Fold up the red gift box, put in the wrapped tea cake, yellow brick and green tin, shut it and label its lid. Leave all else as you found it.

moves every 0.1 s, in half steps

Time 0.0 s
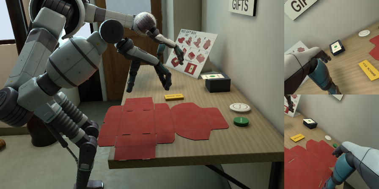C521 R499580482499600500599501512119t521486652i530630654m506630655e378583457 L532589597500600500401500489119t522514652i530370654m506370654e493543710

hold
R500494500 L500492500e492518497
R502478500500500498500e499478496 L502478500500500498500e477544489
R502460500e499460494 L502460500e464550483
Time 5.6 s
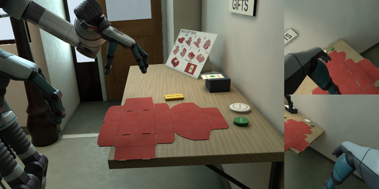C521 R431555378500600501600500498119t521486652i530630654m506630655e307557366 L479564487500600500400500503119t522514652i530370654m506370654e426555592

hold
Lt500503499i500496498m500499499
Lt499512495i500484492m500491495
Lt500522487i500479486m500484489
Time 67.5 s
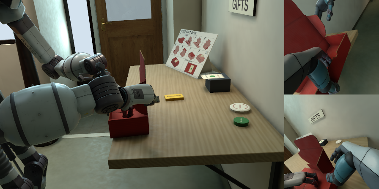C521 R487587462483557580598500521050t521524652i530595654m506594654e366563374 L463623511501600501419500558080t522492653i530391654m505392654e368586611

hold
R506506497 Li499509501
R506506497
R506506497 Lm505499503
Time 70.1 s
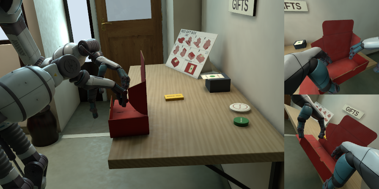C521 R458605485512599508585486550102t521497653i530619655m506619654e359571379 L458598531500585448400504506084t521492654i530388655m506387655e338588617

R508598501 L495516548473472502500t500491500i500505500m500504500
R506592501 L495516550475472503500t500502500i500500499m500501500
R504576501 L495516550475470505500i500500499
R500560502 L496528546475472505500
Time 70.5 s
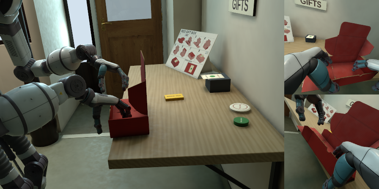C521 R459621485511599507585486550102t521496653i530619655m506619654e355575383 L458600539509576436401502488081t521491654i530389655m506390655e322589614

R498548500 L497556534479478503500m500499500
R498538500 L501584518486484500500t500499500i500502501m500501500
L506604501492490501500t500498500i500504501
R498530498m500501502 L508596489t500501500i500502500
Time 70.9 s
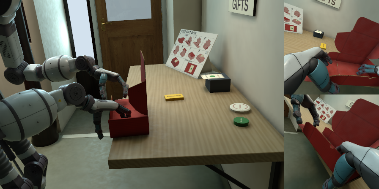C521 R459627485515598509585482550103t521496653i530620655m506620652e352576384 L458614545518567428404497474084t521494654i530390655m506389655e313590608

Rm500500503e514498500 L507558491i500499500
Lt500494500i500503500m500503500
Lt501486500i500508500m499504500
Rm500500504 Lt501483500i500510500m499506500
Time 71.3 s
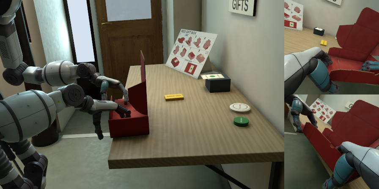C521 R459627485517598510585481550103t521496653i530620655m506620653e352576384 L458620543519566428404498473076t521489654i530395655m507391654e313591606

R502528500 L514504502502500502500t500504499i500499499m499503500
R502534500 L544504506t499506499i500499499m499505500
R502538500 L570502506502496502500t499503499i500502500m498505500
L582496491502492502500t500495500i500506500m499504501
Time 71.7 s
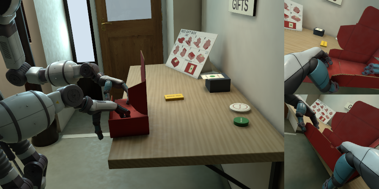C521 R459627485518598510584479550103t521496653i530620655m505620654e351576384 L465621544519567428404498473070t521488653i530397654m507399654e319592606

L570492473504490503500t500499501i500507501m499506501
L548488460504494503500t501500500i500505500
Rm500500504 L529488454506500503500i500506500m500506500
L513488449508504503500i500508500m500508500
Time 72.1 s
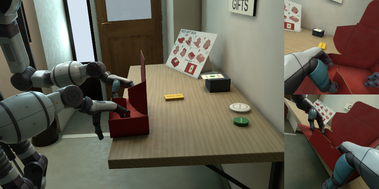C521 R459627485519598510584478550103t521496653i530619655m506619654e350577384 L475619538520569431405497469062t520488653i530405655m506405655e328597596

L505486446508510503500i500510500m500510500
Rm501501503 L494486441508516503500i500510500m500510500
R502538498 L488484440510522503500t502491500i500503499m500501499
L484486439513528508500t502477498i500509497m500504498
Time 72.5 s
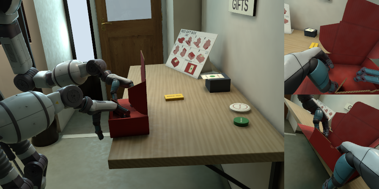C521 R459627485519598510584478550103t521496653i530619655m506619654e350577384 L473616526512574433402497479047t520484653i530416654m506416654e334597594

L481490445513528510500t503474497i500512497m500506498
Rm500502503 L480494459511522510500t503469493i500519495m500511497
L486500484503510506500t502481495i500511497m500507498
L513506526494490497500t499514505i500486504m500493503
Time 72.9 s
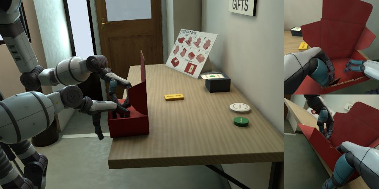C521 R459627485519598510584478549103t521496653i530619655m506619654e350577384 L468614518498578438400493494000t523449647i530433650m506425651e341596597

L533510567487476492500t498526507i500481505m500490503
L535514598483478492500t498530505i500482503m500488502
L529514613483488494500t499515502i500497501m500499501
L526516621480502495500t500504500i500498500m500498500
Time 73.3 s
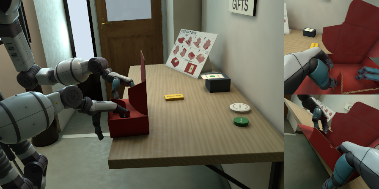C521 R459627485519598511584478550103t521496653i530619655m506620654e350577384 L473616534510572431402497482046t521479654i530413655m506413654e334595603

L535514614480514497500t501494499
L554514603480522497500t501496499i500495500m500495500e560446607
L576514575482526499500t500496499i500498500m500498500e592460565
L602512538484526500500t500502500i500496500m500496500
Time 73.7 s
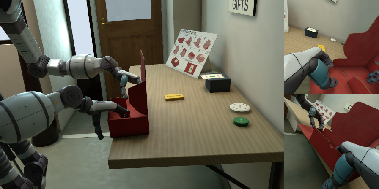C521 R459627485519598510584478549103t521496653i530619655m505619654e350577384 L482618554501562421400497496044t521474653i530411655m506411654e344585623

L620508509488526500500t500501500
Rm501502503 L626510495490526501500t500505500i500495500m500494500
L615512484492524501500t500507500i500493500m500493500
L589518456494520501500t500510500i500490500m500491500
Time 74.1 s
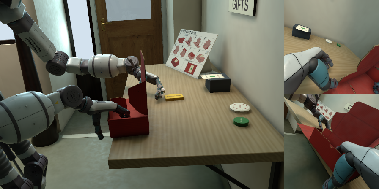C521 R460627485519598510584478550103t521496653i530619655m506619654e350577384 L504619554486554417401498515054t521479653i530405655m506404654e375582616

L549520436498512502500t500511500i500489500m500490500
Rm500503503 L497520437500502502500t500511500i500489500m500488500
L456512453502492500500t500508500
L432506464502488500500m500496500
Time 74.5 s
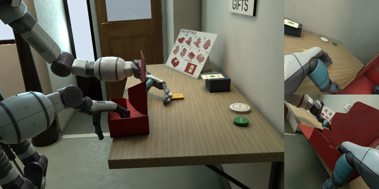C521 R460627485519598511584478550103t521496653i530619655m506619654e350577384 L506621542482553417402498519080t521491654i530392655m506391654e379584609

L432500464500482500500t501503500
Rm500503503 L446494450498478502500
L464492442496472501500t501503500
L487496450492466501500t501503499
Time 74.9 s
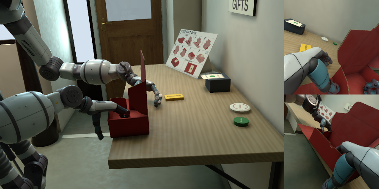C521 R459627485519598510584478549103t521496653i530619655m506620655e350577384 L495619533495553415400498504083t521493653i530391655m506390654e362589610

L503506462488462502500t501498500i500502500m500503500
Rm500503502 L516510472486462500500t501495500i500503500m500502500
L524512475484464500500t501485500i500510500m500505500
L533510478486470498500t501483500i500511500m500506500
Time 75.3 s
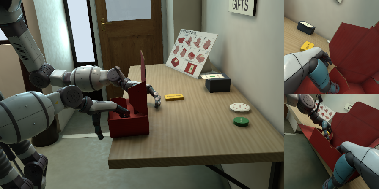C521 R459627485519598510584478550103t521496653i530619655m506620654e350577384 L497620526517545412402496479075t521490653i530395655m506393654e352596597

L530508488492482499500t500501500i500498500m499500500
L503504505504502501500t500508500m500498500
L477502521512518504500t501508500i500496500m500499500
L471496536516524504500t501507500i500497500m500498500
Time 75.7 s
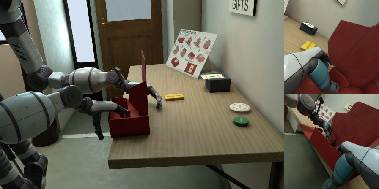C521 R460627485519598510584478550104t521496653i530619655m506622654e350577384 L498620526519545413403497478076t521490653i530394655m506394654e351596596

Rm500500503 L477492547516526502500t500506500i500496500m500496500
Rm500499503 L488490559518528501500t500503500
L494490558514524500500
L501496536508514501500t500499500
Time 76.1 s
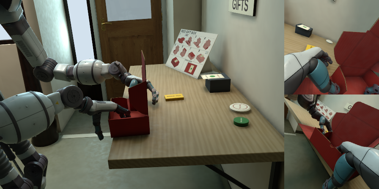C521 R460627485519598510584478550104t521496653i530619655m506622654e350577384 L493617537504555417400498494084t521495653i530391655m506390654e355589613

Ri499500500m500498503 L500504512t500499500
hold
hold
hold
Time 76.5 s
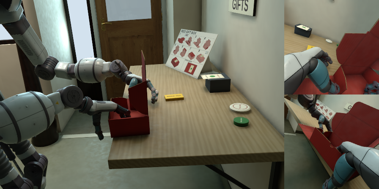C521 R460627485519598510584478550104t521496653i529620655m506621654e350577384 L492617538502556417400498496083t521494653i530391655m506390654e356588614

Ri501500500m500497503
L508506501
L510508501
Rm500496503
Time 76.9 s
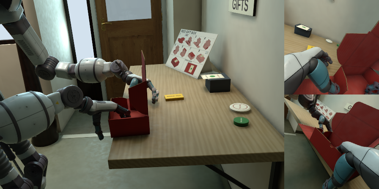C521 R460627485519598510584478550104t521496653i530620655m506621654e350577384 L493618538502556417400498496083t521494653i530391655m506390654e356588614

hold
hold
L479496535507488495500e450504509
Rm501496503 L456488571514474490500
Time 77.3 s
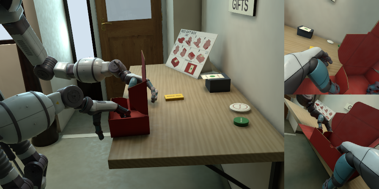C521 R460627485519598511584478550103t521496653i530620655m506620654e350577384 L491617543507558419400500491083t521494653i530391655m506390654e354588615

Rm500496503 L439484590516466486500
Rm500496503 L442480585516466484500
L447488577517468482500
L454496568517468478500
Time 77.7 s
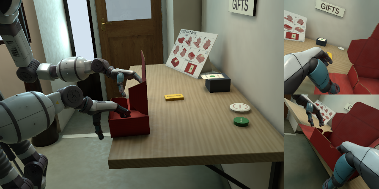C521 R460627485519598510584478550104t521496653i530620655m506621654e351577384 L480613560532565431406514469083t521494653i530391655m506390654e329590614

Rm501495503 L455504562519470476500
L457506559519472476500
L458508557519474476500
Rm500494503 L458510557519474476500
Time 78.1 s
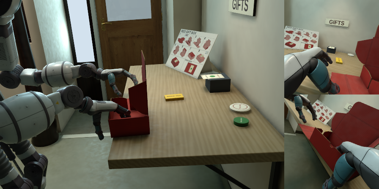C521 R460627485519598510584478550104t521496653i530620655m506621654e351577384 L471614573555565448417534455083t521494653i530391655m506390654e308592600

L458510557521472477500
L462516553519474476500
L479550537515480482500
L496584518508488489500
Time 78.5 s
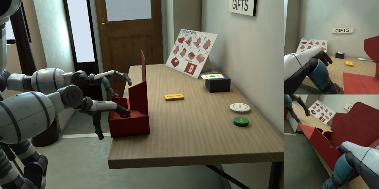C521 R460627485519598510584478550104t521496653i530620655m506621655e351577384 L465620583571562466431551449083t521494653i530391655m506390654e296593584

Rm501493502 L508580487503494496500
L511548461
L511506453
L508478461
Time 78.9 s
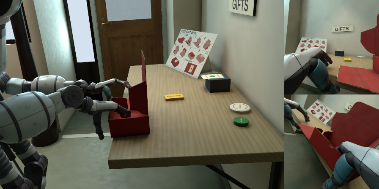C521 R460627485519598510584478550103t521496653i530620655m506620654e351577384 L466626576572561467432552448083t521494653i530391655m506390654e298595576

L507458477494500503500
L510452489485500508500
Rm500493503 L512458498474500511500
L514470500466502513500t500499500
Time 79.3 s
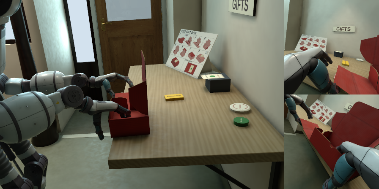C521 R460627485519598510584478550103t521496653i530620655m506620654e351577384 L467617573569560459430541442084t521495653i530391655m506390654e298595571

L516478502464502515500
L518480501464502515500t501498500
Rm500492503 L521496479466502511500t501498500
L522512455469502506500t501498500
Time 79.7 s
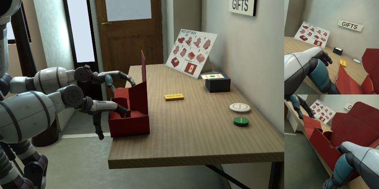C521 R460627485519598510584478550103t521496653i530620655m506620654e351577384 L470614570564553444426520435083t521493653i530391655m506390654e303596574

L525530435474502500500
L526534429480504499500
Rm501492504 L529524435485510506500t501500500e531506508
L532508446490516515500e545506543
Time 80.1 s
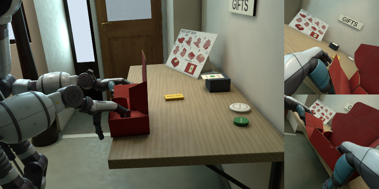C521 R460627485519598510584478550103t521496653i530620655m506620655e351577384 L475618557560545434423510437082t521493653i530391655m506390654e307598572

L536494459495524523500e563502582
L537490467500528530500t502501500e576498593
Rm500492503 L538480471504528531500e589494587
L536480471504528529500t501498500i500501500m500502500e592492576
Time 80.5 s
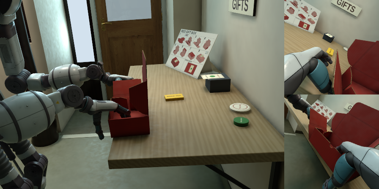C521 R460627485519598510584478550103t521496653i530620655m506620655e351576384 L480616550540553425413496451083t520494653i530391655m506390654e322598589

Rm500493502 L526484473498528530500t501497500m500501500e588490567
L517488480491526533500t502490500i500505500m500503500e581486558
L510490483489522535500t503484500i500510500m500505500e576484551
L510492485489522535500t503483500i500511500m500507500e577482543
